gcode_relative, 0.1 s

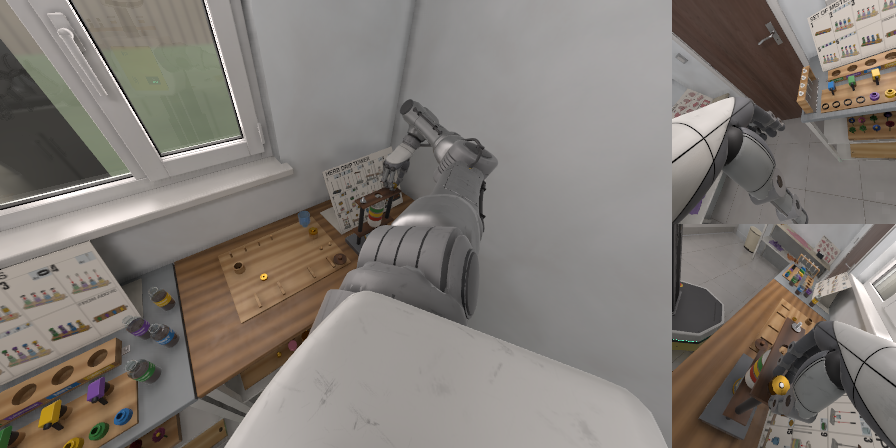R 177 -836 279, 0 0 -100, 56 83 0, 23, tips 15 28 134, 26 68 136, 7 67 136, -11 43 72. L 452 509 372, 0 0 -100, -100 0 0, 104, tips 9 10 133, 25 -112 135, 6 -113 135, -11 -113 131. Base. Head -66 44. Camera 87 -77 774, 29 -66 -70, -91 -40 0

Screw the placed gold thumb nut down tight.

T1 G91 G1 X0.7 Y0.3 Z-1.0 A-0.3 B-0.3 C-9.7 S6.4
T1 M100 (thumb) -0.2 4.4 -1.1
T1 M100 (index) -1.3 -4.5 -0.6
T1 M100 (middle) 0.2 1.0 -0.4
